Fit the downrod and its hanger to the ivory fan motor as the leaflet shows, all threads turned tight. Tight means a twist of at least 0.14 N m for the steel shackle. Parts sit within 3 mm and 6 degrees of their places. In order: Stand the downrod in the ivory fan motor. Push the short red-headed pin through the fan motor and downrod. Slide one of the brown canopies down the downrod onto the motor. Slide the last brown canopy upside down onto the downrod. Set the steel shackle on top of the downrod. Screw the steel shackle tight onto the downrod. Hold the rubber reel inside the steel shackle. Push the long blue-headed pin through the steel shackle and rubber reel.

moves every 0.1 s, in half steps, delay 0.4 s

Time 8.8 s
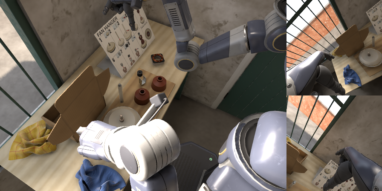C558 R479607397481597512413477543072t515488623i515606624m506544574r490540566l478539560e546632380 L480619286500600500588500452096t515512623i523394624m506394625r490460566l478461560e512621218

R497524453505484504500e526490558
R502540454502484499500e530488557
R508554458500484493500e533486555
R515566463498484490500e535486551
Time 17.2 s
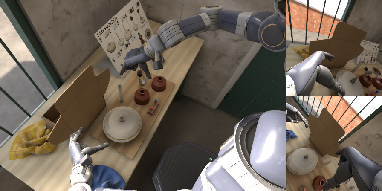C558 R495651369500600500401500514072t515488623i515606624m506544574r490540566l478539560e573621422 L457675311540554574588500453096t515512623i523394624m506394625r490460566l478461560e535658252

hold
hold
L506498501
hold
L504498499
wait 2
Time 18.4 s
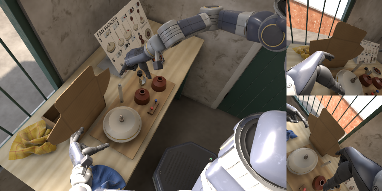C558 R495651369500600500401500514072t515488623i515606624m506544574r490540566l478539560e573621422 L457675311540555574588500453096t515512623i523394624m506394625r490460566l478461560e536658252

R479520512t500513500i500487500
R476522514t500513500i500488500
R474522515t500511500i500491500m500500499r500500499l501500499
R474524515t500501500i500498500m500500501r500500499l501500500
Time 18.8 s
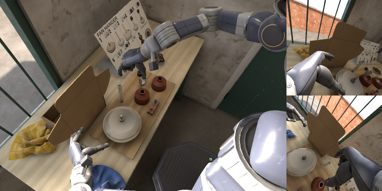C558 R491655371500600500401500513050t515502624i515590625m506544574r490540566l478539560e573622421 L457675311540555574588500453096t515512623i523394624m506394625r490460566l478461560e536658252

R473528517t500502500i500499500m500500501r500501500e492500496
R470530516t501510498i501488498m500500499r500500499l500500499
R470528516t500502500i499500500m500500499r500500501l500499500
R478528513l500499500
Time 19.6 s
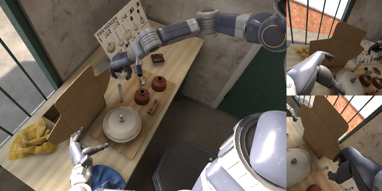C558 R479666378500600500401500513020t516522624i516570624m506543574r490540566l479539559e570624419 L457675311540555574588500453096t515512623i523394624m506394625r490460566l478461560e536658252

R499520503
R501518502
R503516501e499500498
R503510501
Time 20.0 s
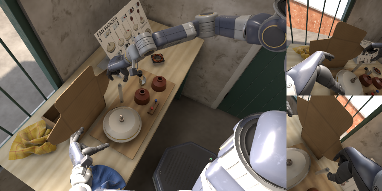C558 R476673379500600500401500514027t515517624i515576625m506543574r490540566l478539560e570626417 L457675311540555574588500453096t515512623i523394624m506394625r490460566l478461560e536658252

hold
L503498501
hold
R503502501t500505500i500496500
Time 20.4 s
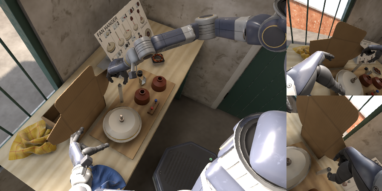C558 R475677380500600500401500513027t515517624i515576625m506543574r490540567l478539560e570628416 L457675311540555574588500453096t515512623i523394624m506394625r490460566l478461560e536658252

R504514502t500506500
R505530504i500496500
R505536504t500505500i500496500
R504534502t500504500i500496500
R504530502t500504500i500496500
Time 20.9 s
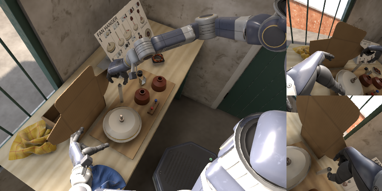C558 R475678380500600500401500513026t515518625i515576625m506543574r490540567l478539560e570628416 L457675311540555574588500453096t515512623i523394624m506394625r490460566l478461560e536658252

R503526501t500504500i500496500
R503516501t500505500i500496500
Rt500505500i500496500
Rt500505500i500496500
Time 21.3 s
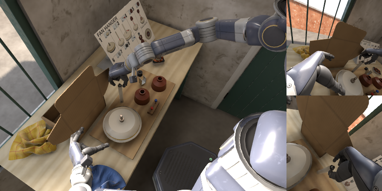C558 R476686381500600500401500514016t515526625i515570625m506543574r490540567l478539560e572632414 L457675311540555574588500453096t515512623i523394624m506394625r490460566l478461560e536658252

Rt500505500i500496500
Rt500505500i500496500
Rt500502499i500498499
Rt500505498i500494498m500500498r500500498l501500498
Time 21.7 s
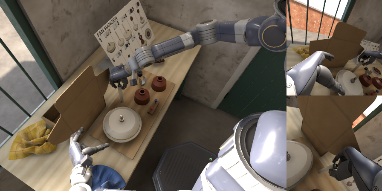C558 R476689381500600500401500513010t515530625i516566625m506543574r490540567l478539560e572633414 L457675311540555574588500453096t515512623i523394624m506394625r490460566l478461560e536658252

Rt500506498i501494498m500500497r500500497l501500497
Rt500507498i501494499m500500497r500500497
Rm500500497r500500497l501500497
R502496499i501494498m500500497r500500497
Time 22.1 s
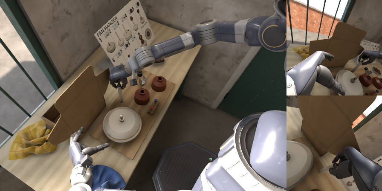C558 R476689381500600500401500514006t515533625i515564625m506543574r490540566l478539560e572633414 L457675311540555574588500453096t515512623i523394624m506394625r490460566l478461560e536658252

R503484501t501508498i501493498m500500497r500500497l500500498
R503466501m500500497r500500497l500500498e495484511
R502448499498502501500t500503499i500498500m500500497l500501498e490476514
R504438495500504500500t500501500i500499500m500500497r500501498
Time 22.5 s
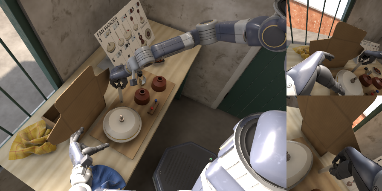C558 R476689381500600500401500514004t515534624i516563625m506544571r490540563l479539557e572633414 L457675311540555574588500453096t515512623i523394624m506394625r490460566l478461560e536658252

R505428479500510500500t499498502i499501502m500500507r500500506l500500506
R505422462500520500500t499499502l500499506
R508420441500534500500t499501501i499499501e444474478
R509420428500542500500t500504500i501495500
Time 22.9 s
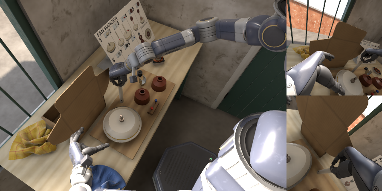C558 R476683381500600500401500514000t516541622i517556624m506544567r490540560l479539554e571630416 L457675311540555574588500453096t515512623i523394624m506394625r490460566l478461560e536658252

R507448447500528500500i501495500
Ri501495500
Rt500504499i500495499
R505498504500500500500t501509497i501491496m500500498r500500499l500500498
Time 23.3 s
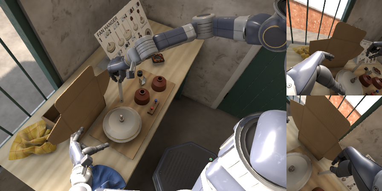C558 R477666373499600500404500529000t515540624i516557626m506544574r490540565l479539559e564625414 L457675311540555574588500453096t515512623i523394624m506394625r490460566l478461560e536658252

R507502510497502502500t501505498i501496498
R509508520491504504500t500492500i499508500m500500499l500500499
R511514529485504503500t500479500i499520500m500500502r500500501l500500501
R512514535483506504500t500476501i499522500
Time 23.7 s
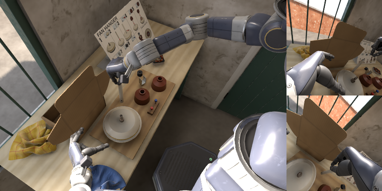C558 R477660366499600500409500541000t515541625i516553626m506544574r490540566l479539560e558623410 L457675311540554574588500453096t515512623i523394624m506394625r490460566l478461560e536658252

R513514537482506505500t500483500i499516500
R515516536482506505500
R513518537482506505500l501500501e548522513
R513516537482506505500e547518511
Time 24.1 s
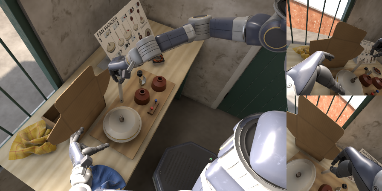C558 R478662371497600492410501544010t515530625i516565626m506544574r490540565l478539559e565627413 L457675311540554574588500453096t515512623i523394624m506394625r490460566l478461560e536658252

R511518536483506504500t500499500
R505524535483506504500
R498528533482508505500
R493530532482508505500
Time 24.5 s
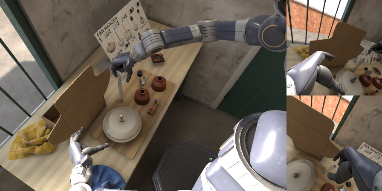C558 R481665378493597478412504548027t515518624i515576626m506544574r490540566l479539560e577633416 L457675311540554574588500453096t515512623i523394624m506394625r490460566l478461560e536658252

R489530527485506506500
R487532524486506505500
R485530520486506505500
R484526516488504504500
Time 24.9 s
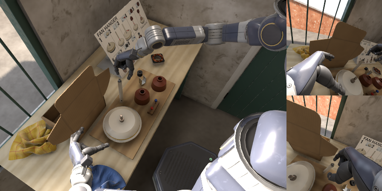C558 R481670385488594467414507551028t515517624i515576626m506544574r490540566l479539560e583636415 L457675311540555574588500453096t515512623i523394624m506394625r490460566l478461560e536658252

R490520510492502503500
R496508505
hold
hold
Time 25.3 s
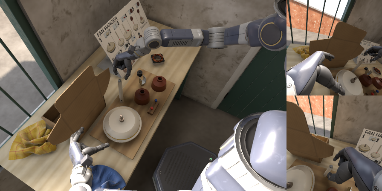C558 R477677390483589457416510554028t515517624i515576626m506544574r490540566l479539560e585640413 L457675311540555574588500453096t515512623i523394624m506394625r490460566l478461560e536658252

R503500498t500501500i500498500
R504514495t500505500i500494500e498498501
R502528492
R502532492t500505500i500494500
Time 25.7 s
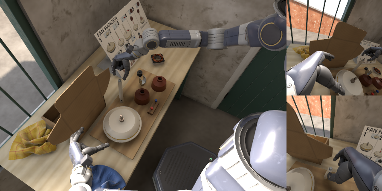C558 R476680391482587454417511554028t515517624i515576626m506544574r490540566l479539560e585640412 L457675311540555574588500453096t515512623i523394624m506394625r490460566l478461560e536658252

R503530491t500504500i500494500
R504528492t500504500i500494500
R504524495502500499500t500504500i500494500
R503514498t500505500i501494500
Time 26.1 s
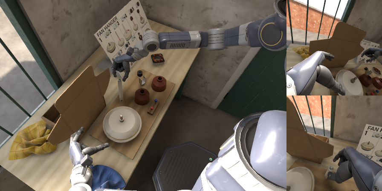C558 R476683390482587455417511554022t515521624i515572626m506544574r490540566l479539560e585641412 L457675311540555574588500453096t515512623i523394624m506394625r490460566l478461560e536658252

Rt500505500i501494500
Rt500505500i501493500
R502498499t500501500i500498500
Rt500505499i500494498m500500499l500500499
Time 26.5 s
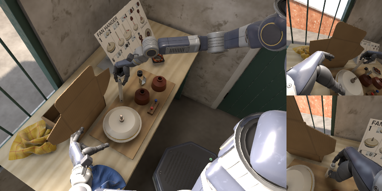C558 R476689389482587455417511554014t515525625i515565626m506544574r490540566l479539560e586643410 L457675311540555574588500453096t515512623i523394624m506394625r490460566l478461560e536658252

Rt500511497i501490496m500500497r500500497l500500498
Rt501514496i502487495l501500497
Rm500500497r500500497
Rt501515496i502486496m500500497r500500497l501500497
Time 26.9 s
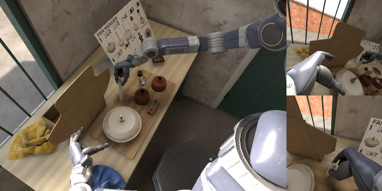C558 R476690389483588455417511554009t515528625i516560626m506544574r490540566l479539560e585643410 L457675311540555574588500453096t515512623i523394624m506394625r490460566l478461560e536658252

Rm500500497r500500497
R502498499i502486495m500500497r500500497l500500498
R503498491504500499500t502514496m500500497r500500497l500500498
R502496482512500499500
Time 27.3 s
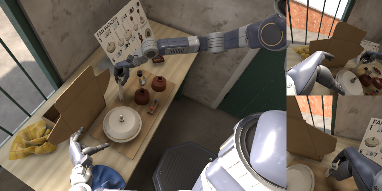C558 R476690389483588455417511554007t515530624i516559626m507544571r490540563l480539557e585643410 L457675311540555574588500453096t515512623i523394624m506394625r490460566l478461560e536658252

R503494476517500500500m500500497r499501498l500501498
R503492476518500502500
R503482476517500500500m500500497
R504468481514500500500r500501499l500501499
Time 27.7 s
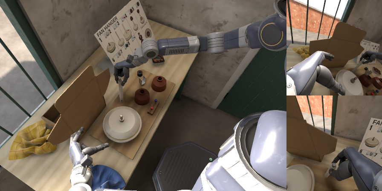C558 R476690387483589457417510555007t515530625i516559626m507544567r491540559l479539554e585643409 L457675311540555574588500453096t515512623i523394624m506394625r490460566l478461560e536658252

R504450488510500500500e485484513
R506432491e484478519
R507422483500508500500m500501499r500501499l500501499e476480512
R508416465500518500500e464482501
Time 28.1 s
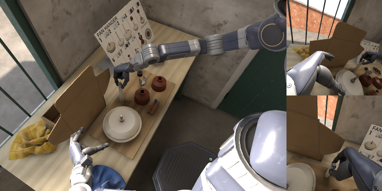C558 R476687383483594469417503555007t515530625i516559626m507544564r490540558l479540552e583644407 L457675311540555574588500453096t515512623i523394624m506394625r490460566l478461560e536658252

R509416443500530500500e443482484
R508418424499538498500r499502499e422480469
R508426417500542500500e409474456
R509436415500540500500e409472446
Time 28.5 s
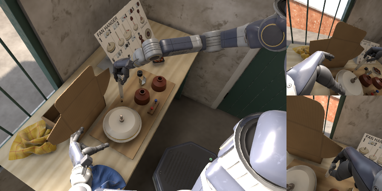C558 R477675380482594473418501558007t515530625i516559626m507545563r490541557l478541552e580641410 L457675311540555574588500453096t515512623i523394624m506394625r490460566l478461560e536658252

R510460420500534500500e425476440
R509482425500526500500e441484439
R510496437500520500500e458490446
R511504449499514498500
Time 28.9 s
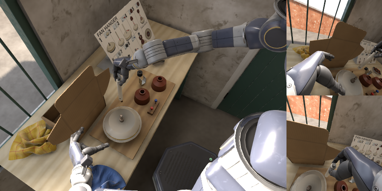C558 R478658366475594478436501577008t515530625i516559626m507545563r490543556l478542551e565636404 L457675311540555574588500453096t515512623i523394624m506394625r490460566l478461560e536658252

R506508467500510500500
R505512482
R504508492
hold
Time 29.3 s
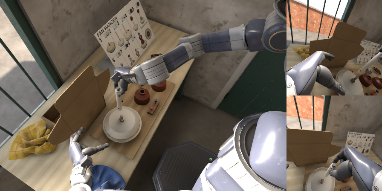C558 R479652350471594484454501589008t515530625i516559626m507545563r489543556l478542551e551633391 L457675311540554574588500453096t515512623i523394624m506394625r490460566l478461560e536658252

hold
R504504502498500501500
R503510505
R502512503
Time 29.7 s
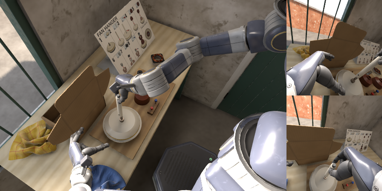C558 R480655344471594485458501591008t515530625i516559626m507545563r489543556l478542551e549633387 L457675311540554574588500453096t515512623i523394624m506394625r490460566l478461560e536658252

R504512502
R503514501
R503518501
R504524499
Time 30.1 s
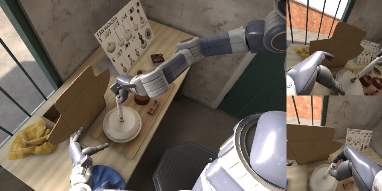C558 R480656345470594485458501591008t515530625i516559626m507545563r489543556l478542551e550634387 L457675311540554574588500453096t515512623i523394624m506394625r490460566l478461560e536658252

R504526502
R504524502
R503518501
R503508501
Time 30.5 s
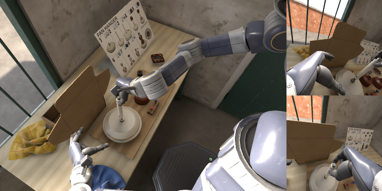C558 R480660345470594485458502591008t515530625i516559626m507545563r489543556l478542551e552635387 L457675311540554574588500453096t515512623i523394624m506394625r490460566l478461560e536658252

hold
hold
R503500501t501507498i501493498
Rt500501500i500499500
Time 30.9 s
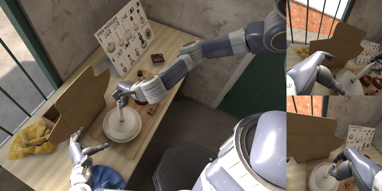C558 R480665345470594485458502591008t515530625i516559626m507545563r489543556l478542551e554638387 L457675311540554574588500453096t515512623i523394624m506394625r490460566l478461560e536658252

Rt500499500i500502500
Rt500497500i500503500
Rt500496500i500504500
R504494502t500493500i499509500m500500502r500499502l500499501e496494505
R511474505t500493500i499511500m500498506r501496503l501497503e492488510
R520456511503498498500t500496500m500499504r500499505l500499504
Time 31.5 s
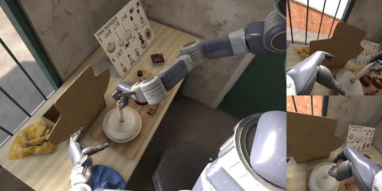C558 R480666345470594485458501591010t515528625i515560626m507545563r489543556l478542551e554638387 L457675311540554574588500453096t515512623i523394624m506394625r490460566l478461560e536658252

R536458521513488491500m499499507r500499504l501499503
R551472531522478482500m499500506r500501505l500501504
R558498538527472476500m500500506r500499505l501499504
R561520538531468474500m500500502l501499504e520494540
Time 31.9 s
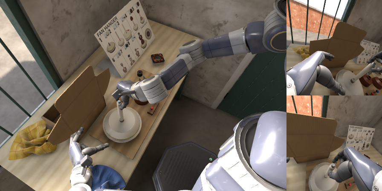C558 R480663345470594485458501591020t515522625i515569626m507545565r490541557l478540552e553637388 L457675311540554574588500453096t515512623i523394624m506394625r490460566l478461560e536658252

R560534537533466474500m500500501r500500502e520494540
R557540533533468474500m500500501r500500501e520494535
R550550526532468473500
R544562521532466473500
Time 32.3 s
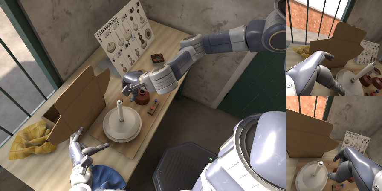C558 R492659353485599498443493582023t515520625i515574626m506543573r490540564l478539558e556635396 L457675311540554574588500453096t515512623i523394624m506394625r490460566l478461560e536658252

R540574516535466473500
R535580512533468474500e501498504
R532582512532468473500e494496499
R532582512531468474500e495500493
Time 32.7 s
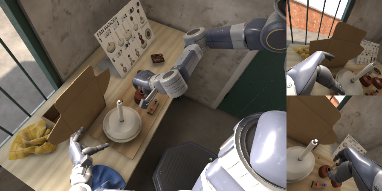C558 R504669360503598522422489562023t515520625i515574626m506543574r490540566l479539560e560634402 L457675311540554574588500453096t515512623i523394624m506394625r490460566l478461560e536658252

R530582508527472479500e496506488
R525580507520478484500e499512484
R515568504512488489500e503516483
R507550503e504514485
